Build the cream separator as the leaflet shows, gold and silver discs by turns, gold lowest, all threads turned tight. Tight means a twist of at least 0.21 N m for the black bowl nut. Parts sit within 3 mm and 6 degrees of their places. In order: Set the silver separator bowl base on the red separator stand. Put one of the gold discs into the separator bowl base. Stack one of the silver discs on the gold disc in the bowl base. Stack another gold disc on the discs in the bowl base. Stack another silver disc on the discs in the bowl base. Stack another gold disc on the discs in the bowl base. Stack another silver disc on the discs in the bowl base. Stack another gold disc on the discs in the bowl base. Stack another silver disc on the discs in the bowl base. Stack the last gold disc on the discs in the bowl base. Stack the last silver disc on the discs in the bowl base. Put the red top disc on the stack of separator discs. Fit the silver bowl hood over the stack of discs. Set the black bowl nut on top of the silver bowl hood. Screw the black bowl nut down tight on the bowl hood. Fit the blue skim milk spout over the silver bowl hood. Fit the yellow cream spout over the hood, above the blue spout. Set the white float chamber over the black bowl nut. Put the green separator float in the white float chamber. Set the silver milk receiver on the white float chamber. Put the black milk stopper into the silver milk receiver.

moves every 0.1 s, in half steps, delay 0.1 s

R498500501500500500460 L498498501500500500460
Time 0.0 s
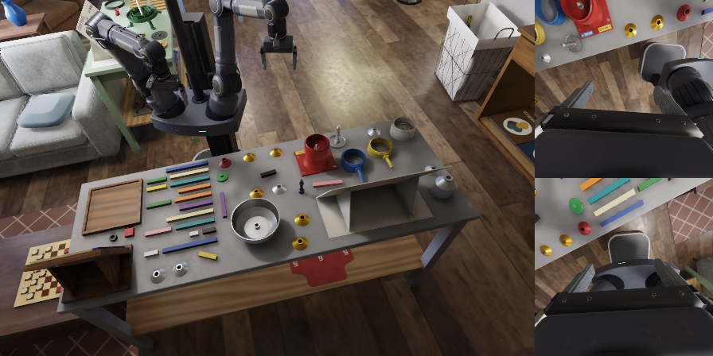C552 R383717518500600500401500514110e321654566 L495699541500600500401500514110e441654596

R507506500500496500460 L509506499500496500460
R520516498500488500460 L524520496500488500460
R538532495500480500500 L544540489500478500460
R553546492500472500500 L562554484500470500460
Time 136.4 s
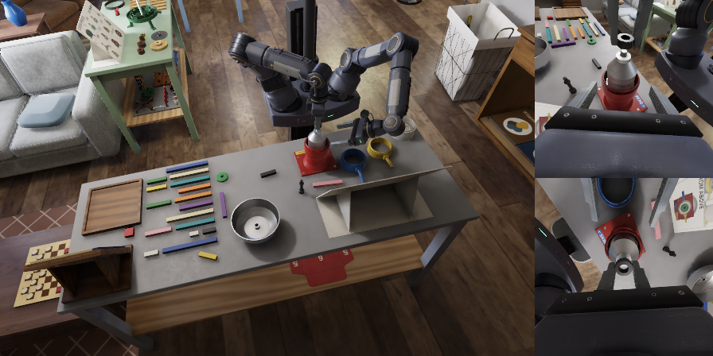C552 R531736493500600500486500401030e463668532 L547747488416544532534498594095e613683539

L486498498499508506500
hold
L501500502500500500500
L501500502
R500500503
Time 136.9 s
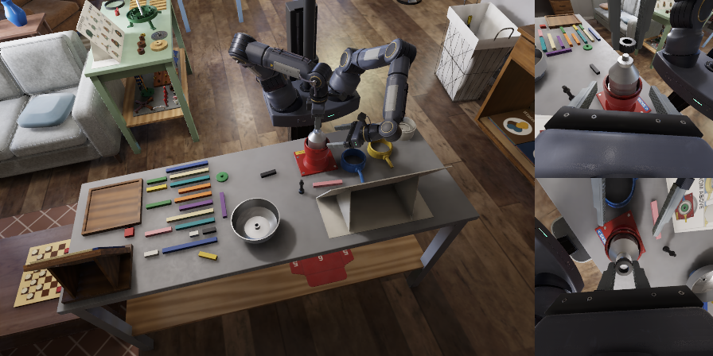C552 R531736493500600500486500401030e463668532 L545747487417542536540500592095e611688535

R500508503
R500516503
R501520502
R501516502
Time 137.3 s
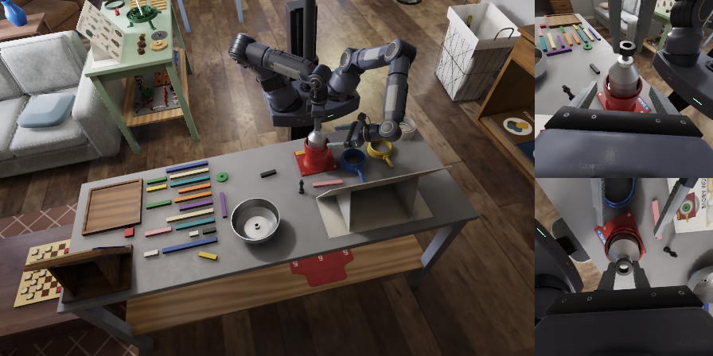C552 R531738493500600500486500401030e463668531 L545747487417542536539500592095e611688535

R500510503
hold
hold
hold
R500502503500516500500
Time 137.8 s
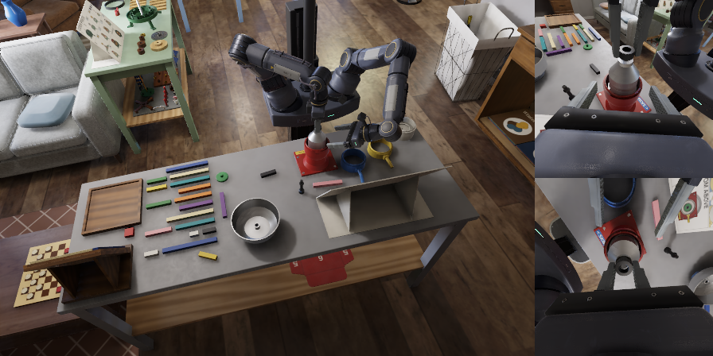C552 R531739493500600500486500401030e463669531 L545747487417542536539500592095e611688535

R500502503500536500500 L498500504
R500502503500564500500 L486504508
R500502503500588500500 L472510512
R500502503500600500500e513492508 L463516516
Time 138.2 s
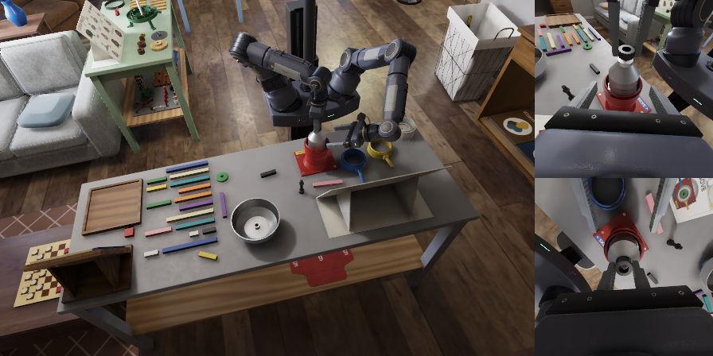C552 R531739493500600500462500408030e464667532 L544748488417542536539500592095e611688535

R500502503500602500500 L462520519
R498502501500602500500 L459520519
R500502503500602500500 L459520519
R500502503500602500500 L463518516
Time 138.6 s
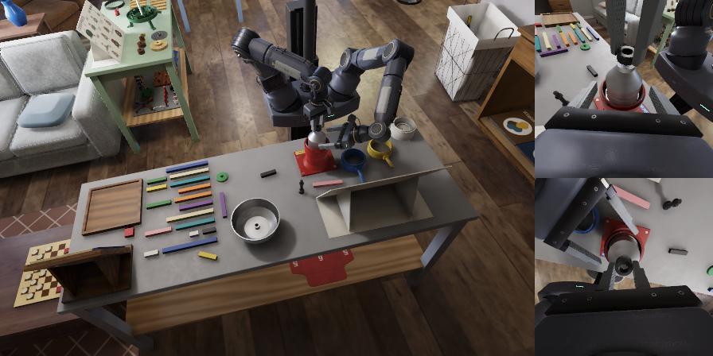C552 R531740493500600500410500457030e467665535 L536752491417542536540500592095e608688534

R500502503500602500500 L470514513
R500502503500604500500 L481508511
R500502503500604500500e511494505 L493502505
R500502503500602500500
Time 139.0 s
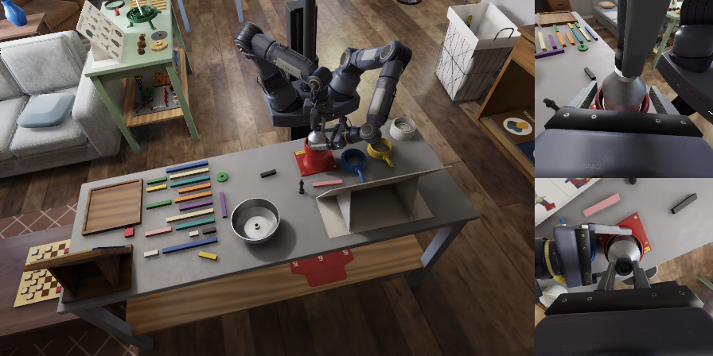C552 R531740493500600499404500529030e470662539 L529755494417542536539500592095e606688533

R500500503500604500500
R500500503500604500500
R500500503500604500500
R500500503500602500500
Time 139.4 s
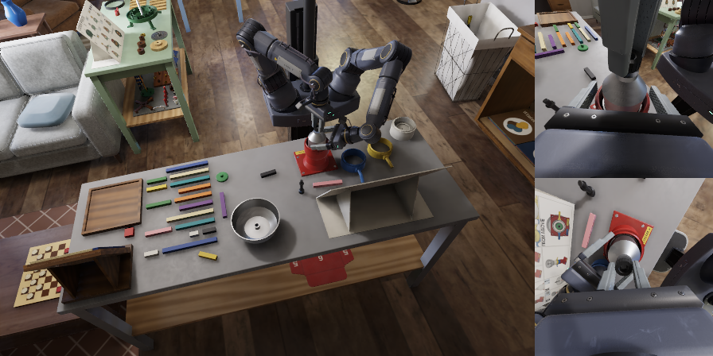C552 R531740493500600500449500586030e472660541 L529755494417542536539500592095e606688533

R500500503500600500500
R500500503500602500500
R500500503500596500500e508498504
R500500503500560500500
